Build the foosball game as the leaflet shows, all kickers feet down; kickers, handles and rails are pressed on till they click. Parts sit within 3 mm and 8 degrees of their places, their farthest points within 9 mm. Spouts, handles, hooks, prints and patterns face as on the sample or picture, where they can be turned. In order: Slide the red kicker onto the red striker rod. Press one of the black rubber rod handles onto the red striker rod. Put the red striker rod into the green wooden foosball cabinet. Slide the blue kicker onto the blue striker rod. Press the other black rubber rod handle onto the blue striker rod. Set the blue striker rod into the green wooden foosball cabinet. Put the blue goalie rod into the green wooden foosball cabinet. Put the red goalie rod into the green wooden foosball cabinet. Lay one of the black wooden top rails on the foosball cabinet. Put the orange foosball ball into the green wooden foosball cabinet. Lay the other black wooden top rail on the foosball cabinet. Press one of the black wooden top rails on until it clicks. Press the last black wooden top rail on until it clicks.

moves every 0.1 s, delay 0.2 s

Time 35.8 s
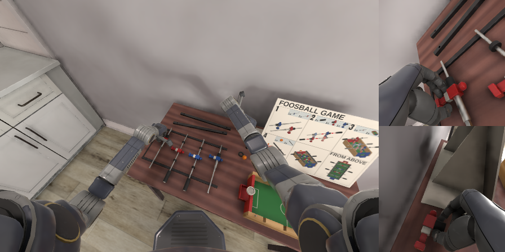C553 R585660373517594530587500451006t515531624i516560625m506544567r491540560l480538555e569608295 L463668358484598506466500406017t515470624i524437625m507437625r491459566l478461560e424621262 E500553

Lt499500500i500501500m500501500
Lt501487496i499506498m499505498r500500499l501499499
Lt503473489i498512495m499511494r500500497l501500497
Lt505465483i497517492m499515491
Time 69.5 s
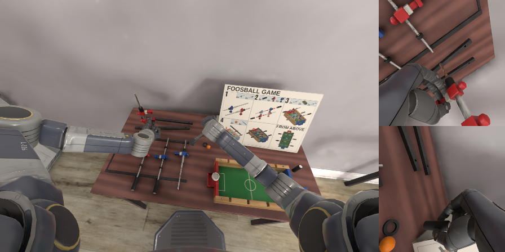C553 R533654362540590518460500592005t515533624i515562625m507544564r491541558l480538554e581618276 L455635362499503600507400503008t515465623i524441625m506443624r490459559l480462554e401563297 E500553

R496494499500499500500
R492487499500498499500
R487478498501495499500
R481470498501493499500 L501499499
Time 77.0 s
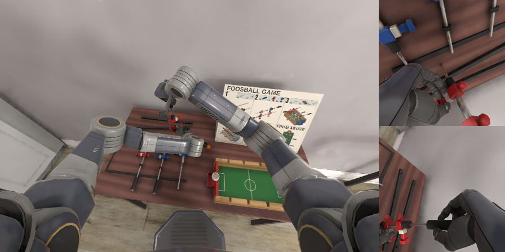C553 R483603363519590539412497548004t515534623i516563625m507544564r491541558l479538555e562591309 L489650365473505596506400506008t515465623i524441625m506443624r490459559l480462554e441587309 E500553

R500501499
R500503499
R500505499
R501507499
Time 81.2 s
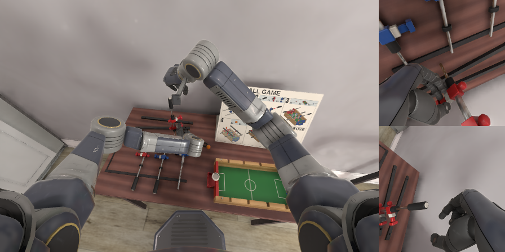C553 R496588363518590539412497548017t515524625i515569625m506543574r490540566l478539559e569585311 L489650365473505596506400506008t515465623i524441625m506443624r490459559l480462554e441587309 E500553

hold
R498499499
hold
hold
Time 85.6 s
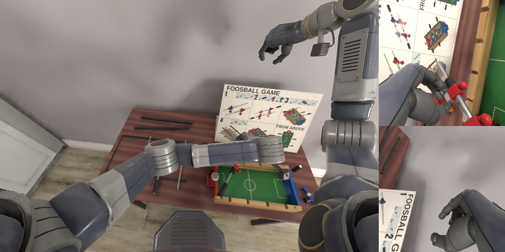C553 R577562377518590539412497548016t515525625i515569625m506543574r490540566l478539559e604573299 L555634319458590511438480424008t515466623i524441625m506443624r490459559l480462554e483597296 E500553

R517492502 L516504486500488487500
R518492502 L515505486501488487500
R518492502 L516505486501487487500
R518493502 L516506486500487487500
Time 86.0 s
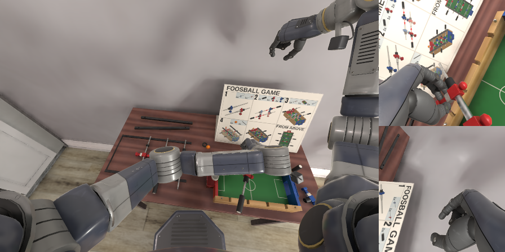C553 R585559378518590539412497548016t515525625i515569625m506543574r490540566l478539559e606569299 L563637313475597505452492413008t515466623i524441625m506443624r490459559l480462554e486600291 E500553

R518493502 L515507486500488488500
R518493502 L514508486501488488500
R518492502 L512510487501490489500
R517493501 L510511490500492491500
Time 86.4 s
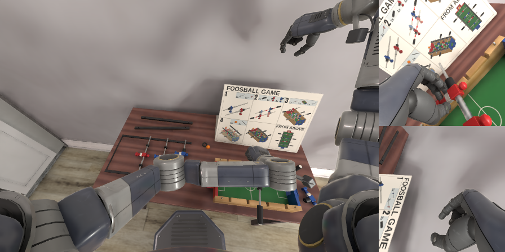C553 R594557380518590539412497548016t515525625i515569625m506543574r490540566l478539559e607565298 L572640307493600503469501405008t515466623i524441625m506443624r490459559l480462554e489603286 E500553

R509495500 L505507495500495495500
R502498499 L501502498
L499499499
hold
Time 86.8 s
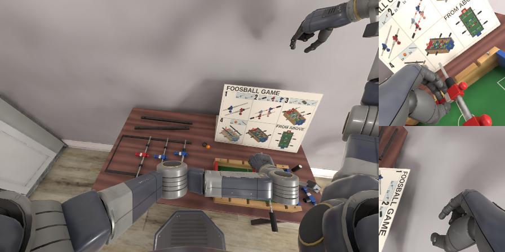C553 R601554381518590539412497548016t515525625i515569625m506543574r490540566l478539559e608560298 L577644304505600504481505402008t515466623i524441625m506443624r490459559l480462554e490605282 E500553

hold
hold
R498498498 L498499499
R497498498
L498499499
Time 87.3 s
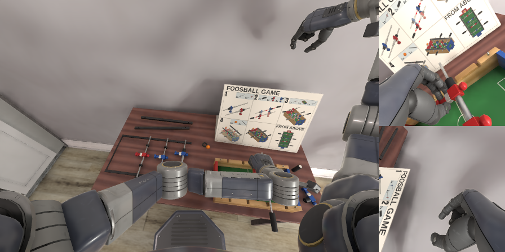C553 R601554381518590539412497548016t515525625i515569625m506543574r490540566l478539559e608560298 L577644303505600504481505402008t515466623i524441625m506443624r490459559l480462554e491605282 E500553

hold
hold
hold
R505497500 L500506498500499499500
R510495501 L501512497500498498500
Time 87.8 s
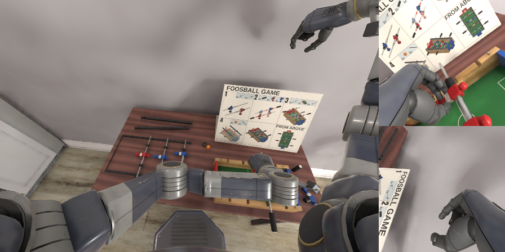C553 R601554381518590539412497548016t515525625i515569625m506543574r490540566l478539559e608560298 L576644303505600504481505402008t515466623i524441625m506443624r490459559l480462554e490605282 E500553

R509495500 L501511497
R506497499 L500507498
R502498499 L499503499
L498501499
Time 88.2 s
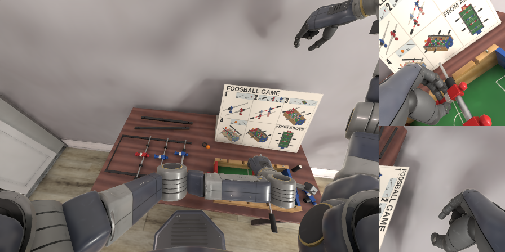C553 R604553382518590539412497548016t515525625i515569625m506543574r490540566l478539559e608558298 L577648303507600504483505402008t515466623i524441625m506443624r490459559l480462554e490606281 E500553

hold
hold
L499500500497500498500
R499499498 L500502501495500497500
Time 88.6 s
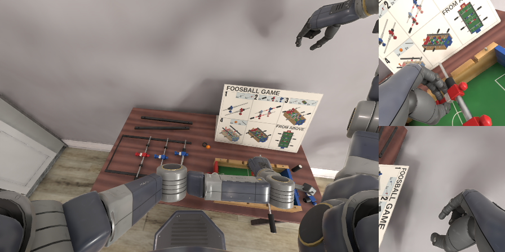C553 R605552382518590539412497548016t515525625i515569625m506543574r490540566l478539559e608557298 L577649303507600504483505402008t515466623i524441625m506443624r490459559l480462554e490607281 E500553

L500505500496501497500
L499508499497501498500
L498509499
L498509500
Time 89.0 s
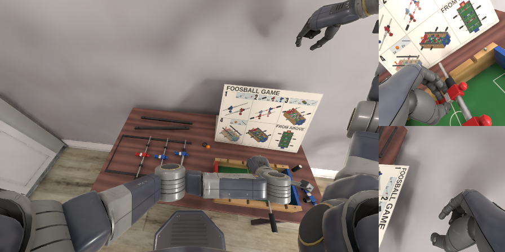C553 R605552382518590539412497548016t515525625i515569625m506543574r490540566l478539559e608557298 L577651303510599499483501402008t515466623i524441625m506443624r490459559l480462554e488608281 E500553

L499506499
L499504499
hold
hold
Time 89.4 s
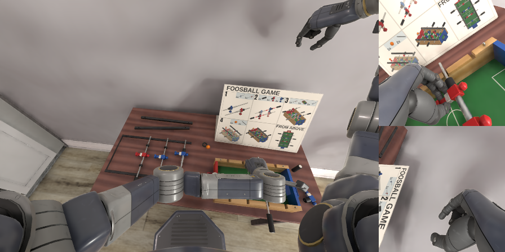C553 R605552382518590539412497548016t515525625i515569625m506543574r490540566l478539559e608557298 L577655303511599498482500402008t515466623i524441625m506443624r490459559l480462554e488609280 E500553

hold
Lt502488496i499507498m500505498l499500500
Lt499500500i500501500m500501500l500500501
Lt500501500i500498500m500498500l501500500
Lt500502500i500497500m500497500l501500500
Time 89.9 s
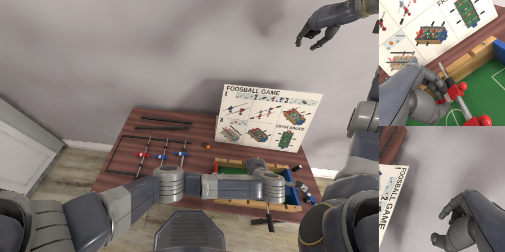C553 R605552382518590539412497548016t515525625i515569625m506543574r490540566l478539559e608557298 L577656303511599498482500402008t515466623i524441625m506443624r490459559l479462554e488609280 E500553

Lt500503500i500496500m500496500
Lt500507500i500492500m500491501r500500502l500500501
Lr500502503l500500503
Lr500502503
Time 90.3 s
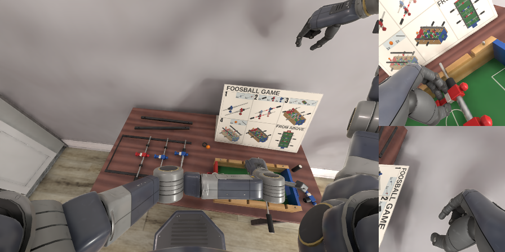C553 R605552382518590539412497548016t515525625i515569625m506543574r490540566l478539559e608557298 L577655303511599498482500402015t514469624i524438626m506440624r490459559l479462554e488609280 E500553

Lm500497501r500501503
L499500499m500497501l500500501
L499499499t501500501i499500500r500500502l500500501e502496503
L499498499m500497500r500500502
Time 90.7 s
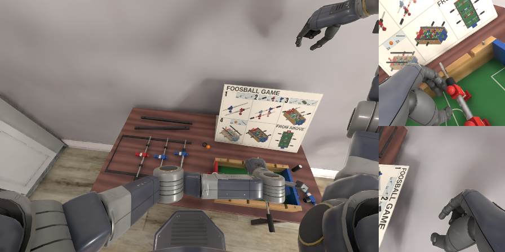C553 R605552382518590539412497548016t515525625i515569625m506543574r490540566l478539559e608557298 L577655303511599498482500402027t514475624i524432626m506434625r490461562l479462557e488609280 E500553

L499496500l500499501
L499495499
L499495499r500499501l500499501
L498497499m500501500
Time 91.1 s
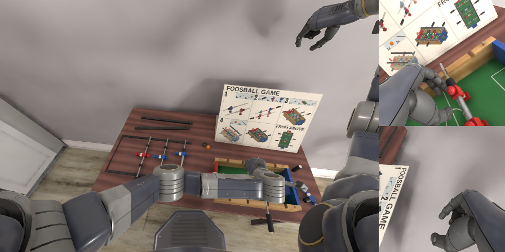C553 R605553382518590539412497548016t515525625i515569625m506543574r490540566l478539559e608557298 L577655303511599498482500402029t515475625i523432626m506431625r490461564l479462558e488608281 E500553

Lr500499501l500500501
hold
hold
hold
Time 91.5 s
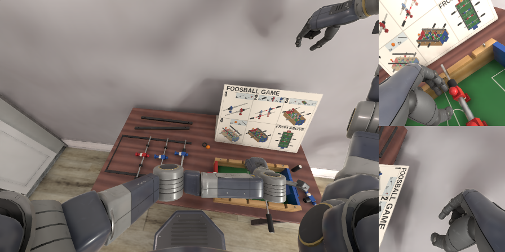C553 R605553382518590539412497548016t515525625i515569625m506543574r490540566l478539559e608557298 L577654303511599498482500402029t515475625i523432626m506431625r490460565l478461559e487608281 E500553

hold
hold
hold
hold
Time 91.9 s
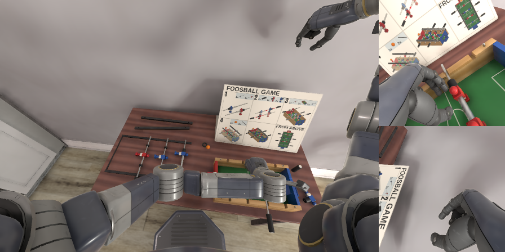C553 R605553382518590539412497548016t515525625i515569625m506543574r490540566l478539559e608557298 L577654303511599498482500402028t515475625i523432626m506431625r490460566l478461559e487608281 E500553

hold
R499501497500500498500 L499498499t500499500i500501500m500501500
R499503496500500495500e503503496 L499497499
R500505494500501491500e505505494 L499495499
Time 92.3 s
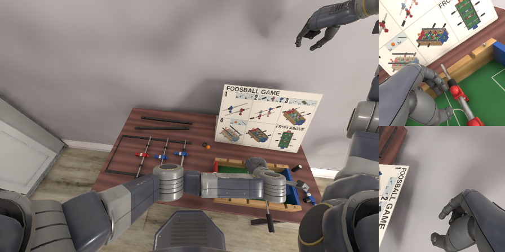C553 R605553382518590539412497548016t515525625i515569625m506543574r490540566l478539559e608557298 L577654303511599498482500402028t515475625i523432626m506431625r490460566l478461559e487608281 E500553

R500507492500501488500 L499494499
R501511490499501485500 L499492499
R502513488499501483500 L499490499
R503514487498501482500 L498489500
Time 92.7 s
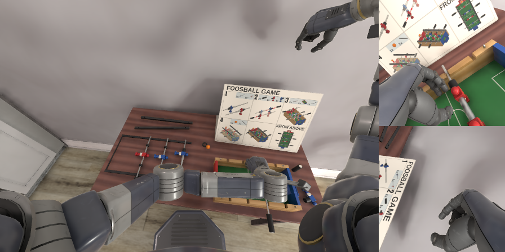C553 R606555380530587539413508549016t515525625i515569625m506543574r490540566l478539559e610559296 L577652303511599498482500402027t515474625i523433626m506432625r490460566l478461559e488608281 E500553

R504515487497500482500 L498487500
R504516486497500482500 L497487500
R504517485496499482500 L496487500
R506517484495499482500 L492488501501499501500
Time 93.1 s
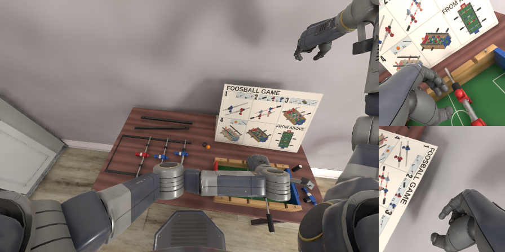C553 R609561375553577536419532549016t515525625i515569625m506543574r490540566l478539559e613564293 L577647303511599498482500402027t515474625i523433626m506432625r490460566l478461559e488607282 E500553

R506517484495498483500 L488490503
R507518483494497483500e508505487 L484493504500500501500
R507519482493497483500 L481494506500500502500
R508519481493497484500 L479494506
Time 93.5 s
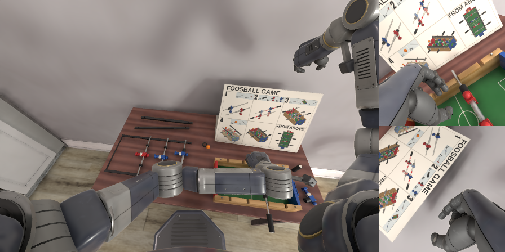C553 R613568369571562533430556545016t515525625i515569625m506543574r490540566l478539559e615568288 L574642304510599499483500401027t515474625i523433626m506432625r490460566l478461559e486607283 E500553

R508520480492497485500 L479495506500500502500
R509521480490496485500 L479496507500499502500
R510522479489495486500 L479496507501499502500
R510522478489495487500 L478497507501500502500e486503505
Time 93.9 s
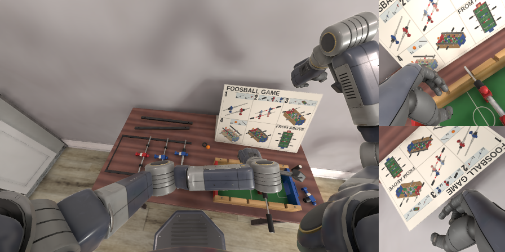C553 R618577361583546531445576535016t515525625i515569625m506543574r490540566l478539559e619571282 L565640307507600498483500401027t515474625i523433626m506432625r490460566l478461559e480610285 E500553

R510521477489494487500 L478497506500500502500
R510522476488494488500 L478498506500500502500
R510523476487494489500 L479498507501499502500
R510523476487493490500 L479499507501499503500
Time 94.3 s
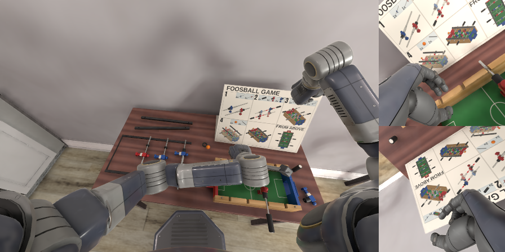C553 R623587352589532532461591517016t515525625i515569625m506543574r490540566l478539559e622574275 L556639311505600499484500401027t515474625i523433626m506432625r490460566l478461559e474612286 E500553

R510523475486493491500 L478500506
R510522474485493492500 L478500507500500502500
R509522474485493493500e507498479 L478501507500500502500
R509523475485492495500 L479501507500499502500
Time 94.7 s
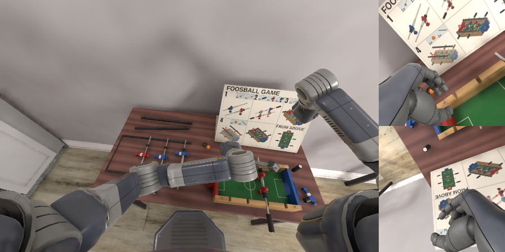C553 R628597341590524536476597494016t515525625i515569625m506543574r490540566l478539559e625577266 L547639314501600500485500401027t515474625i523433626m506432625r490460566l478461559e467614285 E500553

R509522475485492496500 L479502506500499502500
R508522475485492496500 L479502506501500502500
R508522475484492497500 L478503507501500502500
R507521475484492498500 L478504507501499502500e485503497
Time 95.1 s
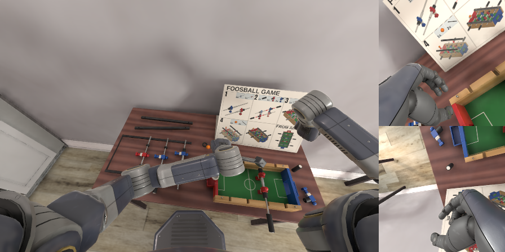C553 R633608331588525541487594470016t515525625i515569625m506543574r490540566l478539559e627576256 L537639317499600500485499401027t515474625i523433626m506432625r490460566l478461559e461617284 E500553

R506521475484492499500 L479504507500499502500e486503497
R505521476484492500500 L479504507500500502500
R505521476484492500500 L479505506500500502500
R504520476484492501500 L479506506501499502500
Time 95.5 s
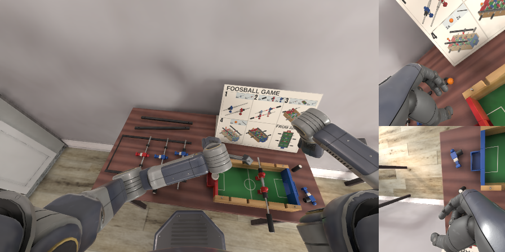C553 R636618320583532545497585447016t515525625i515569625m506543574r490540566l478539559e629575249 L528641321495600500486500401027t515474625i523433626m506432625r490460566l478461559e454619281 E500553

R503520477484492502500 L479507506501499502500
R502519477484492503500 L479507506500500502500
R502519478484493504500 L479507507500500502500
R501519479484493504500 L480507507501500502500
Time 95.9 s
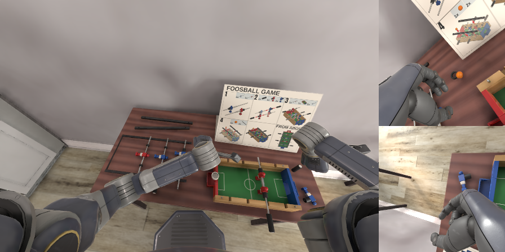C553 R638628310577544546504569428016t515525625i515569625m506543574r490540566l478539559e629573243 L519644324493600501487500401027t515474625i523433626m506432625r490460566l478461559e449622276 E500553

R500519479484492505500 L480508506501499502500
R499519479484493506500 L480508506500499502500
R498518480484493506500 L480508506500500502500e491503489
R497518481485493507500 L480509506501500502500e491503488
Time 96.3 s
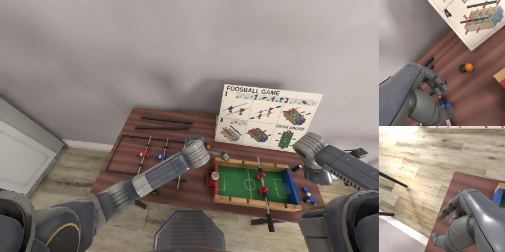C553 R639638301568560542510549414016t515525625i515569625m506543574r490540566l478539559e630571240 L510648327490599501487500401027t515474625i523433626m506432625r490460566l478461559e444624270 E500553

R497518481485494508500 L480510506
R496518482485494509500 L481510505500499502500
R495518482486494509500 L481510505
R494517483486495510500 L481511506501500502500
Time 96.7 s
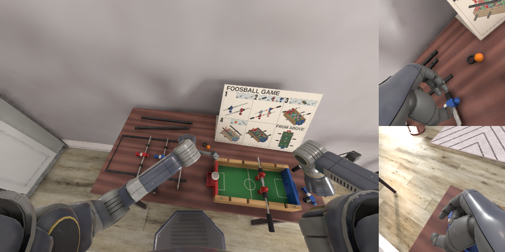C553 R638647292557576532515529405016t515525625i515569625m506543574r490540566l478539559e630570240 L501652330487599502488500401027t515474625i523433626m506432625r490460566l478461559e441626264 E500553

R493516484487495510500 L483510505
R495509490492497506500 L489506503
R498502496
hold
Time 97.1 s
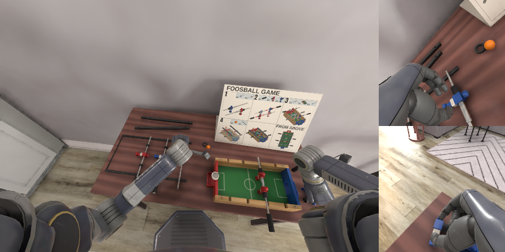C553 R635655284543588519521511403016t515525625i515569625m506543574r490540566l478539559e630571241 L494657333484599502488500401027t515474625i523433626m506432625r490460566l478461559e440628257 E500553

hold
hold
hold
R500499500
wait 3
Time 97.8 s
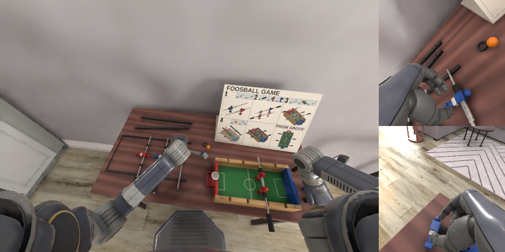C553 R635656284541590517521509403016t515525625i515569625m506543574r490540566l478539559e630571242 L493657334484599502488500401027t515474625i523433626m506432625r490460566l478461559e440628256 E500553

R497505495495498503500 L493503501500500501500
R495510490492497506500 L488507503
R495509491493498506500 L490507503500499501500
R497506494495499504500 L493503501
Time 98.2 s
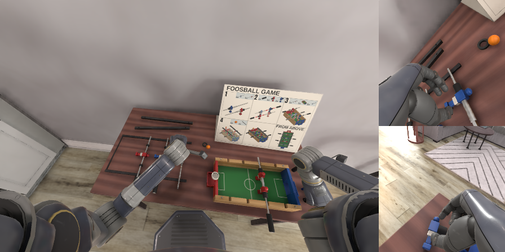C553 R634658282538592514523505403016t515525625i515569625m506543574r490540566l478539559e630571242 L491658334483599502488500401027t515474625i523433626m506432625r490460566l478461559e440628256 E500553

L496501500
R498500498
hold
R499499499
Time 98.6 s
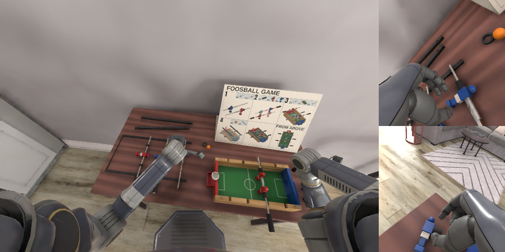C553 R633661280533594508524500403016t515525625i515569625m506543574r490540566l478539559e630572244 L489660335482598502489500401027t515474625i523433626m506432625r490460566l478461559e441628253 E500553

R499500500 L499500499
R499504500500499500500 L500504499
R499509500 L500510499
R499514500 L500514499500501499500
R498516500 L500516499
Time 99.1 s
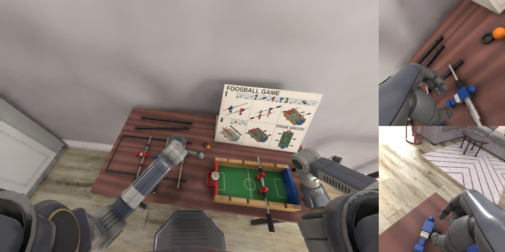C553 R633661280533594509525500403016t515525625i515569625m506543574r490540566l478539559e630573244 L489661335482598502489500401027t515474625i523433626m506432625r490460566l478461559e441628253 E500553

R498513500 L500514499
R499509500 L499510499501500500500
hold
L499503498
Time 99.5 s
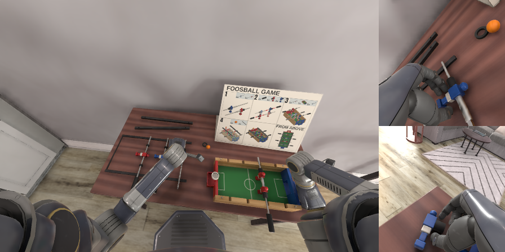C553 R633668281533594509525500403016t515525625i515569625m506543574r490540566l478539559e628577246 L489667335483599502488500401027t515474625i523433626m506432625r490460566l478461559e442629250 E500553

R500504499
hold
Rt499504500i499496500
R500502499t500505500i500495500
R500501499 Li501499500
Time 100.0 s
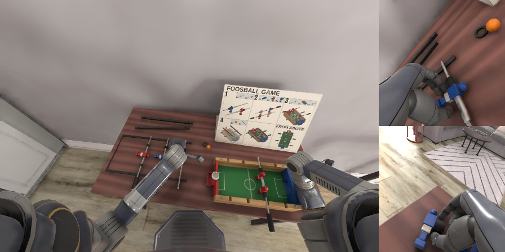C553 R633668281533594509525501403015t516525624i515568625m506543574r490540566l478539559e629577246 L490668335484599503488501401026t515474625i523433625m506432625r490460566l478461559e443629249 E500553

Rt500507500i501494500 Lt500499499
R500501499i500495500
Rt499507499i500494500
Rt499508499i500494500
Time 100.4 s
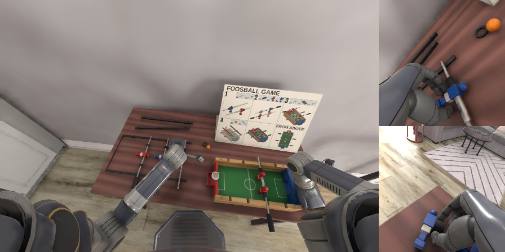C553 R633668281533594509525501403010t516528625i516563626m506543574r490540566l478539559e629577246 L489668335483599503488501401026t515474624i524433625m506432625r490460566l478461559e443629249 E500553

Rt500506498i501496498 Lt500497501i500502501m500504500
Rt500511497i501492497m500500498r500500498l501501499 L499501498i500503501m500505500
Rt500516495i502488495m500500497r500500497l501501497 L499500497t500496500i500504500m500505500
Ri502488496 L499500497t500495500i500506500m500505500
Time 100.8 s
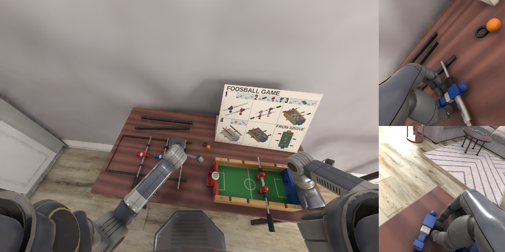C553 R633668281533594509525501403007t516529625i516560626m506543574r490540566l478539559e629577246 L489668335483599503488501401023t515472624i524434625m506434625r490460566l478461559e443629249 E500553

Rm500500497r500500497l501500497 Lt500494500i500507500m500505500
Ri502488496m500500497r500500497l500500498 Lm500505500
Rm500500497l500500498 Lt500499500i500507500m500501500
Rm500500497r500500498l501499499 Lt500497499i500503499m500501499
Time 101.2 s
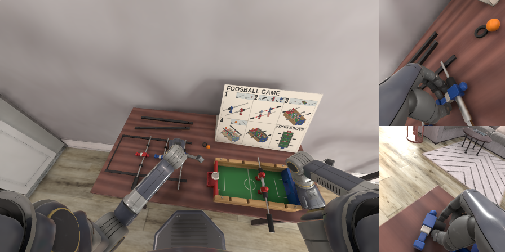C553 R633668281533594509525501403005t516531625i516559625m506544570r490540562l479540556e629577246 L489667335483599503488501401013t515467625i524439626m506440626r490460566l478461559e443629248 E500553

Rt500511497 L499501499t501484495i498509497m500507497r500500499l501500499
Lt503470488i497514494m499513494r500500497l501500497
Rl501499500 Lt505463482i496519492m499517491
Lr500500497
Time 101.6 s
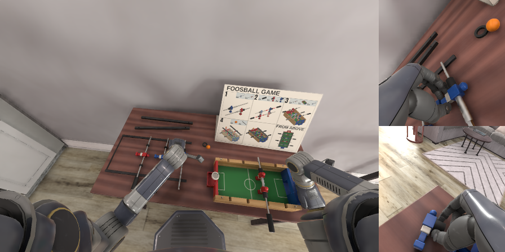C553 R633668281533594509525500403006t516531625i516559625m506544567r490540560l479539554e629577246 L489668335483599503488501401010t515466625i524441626m507441625r490460565l479461559e443629248 E500553

Li496520491m498517491r500500497l501499497
Rt500508498 Lm497515492
Lt506465482r499500497
Lt507467484i499519492m500513493r499500497l500500498
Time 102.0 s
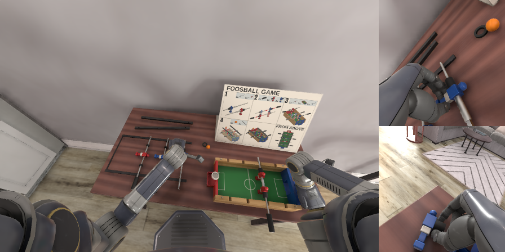C553 R633668281533594509525500403006t516530625i516559625m506544567r490540560l480538554e629577246 L489668335483599503488501401007t513464624i522441626m506444624r491460561l479461555e443629249 E500553

Rt500509498 Lt506466484i498519492m496513494l500500498
Lt506465482i497520492m495514493r500499497l500500498
Rt500507498 Li496519492l500499498
Lt508465482m497515492
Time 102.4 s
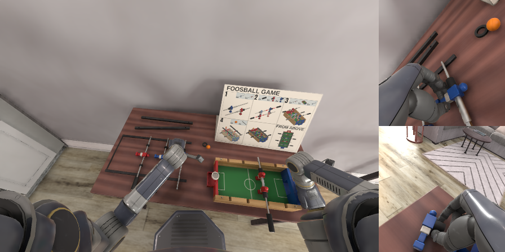C553 R633668281533594509525500403006t516530625i516558625m506544567r490540560l480538554e629577246 L489668335483599503488501401007t514464624i523441626m509444624r490460558l479460553e443629249 E500553

Lt511464482r500499499l501502502
Ri502490496 Lm500514493
Li497520491
Rt500507499
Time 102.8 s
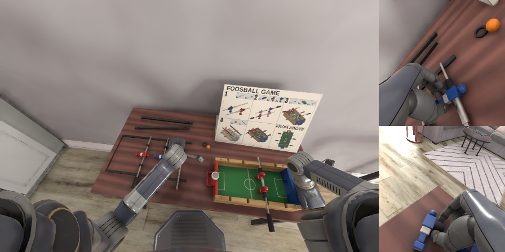C553 R633668281533594509525500403006t516529624i516558625m506544567r490540560l480538554e629577246 L489667335483599503488501401007t510464624i523442626m505444624r490459557l479461552e443629249 E500553

Ri501490497 Ll501500501
Lt513464482
hold
hold
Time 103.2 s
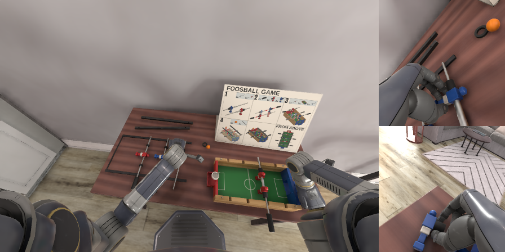C553 R633668281533594509525500403006t516529625i516558625m506544567r490540560l480538554e629577246 L489667335483599503488501401006t509465624i525444625m505445623r490458557l479462554e443629249 E500553

Rt500506499
hold
hold
R499499500 L499498499
R499495500 L499495499
